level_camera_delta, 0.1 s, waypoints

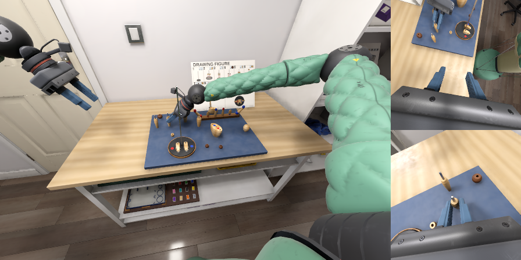R -135 417 579, -70 71 7, 11 0 99, 17. L -354 222 408, 50 86 8, 15 0 -99, 49. Camera 484, 0 65 76, 100 0 0

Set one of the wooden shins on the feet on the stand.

R515460483501488501483 L500500500500500500500
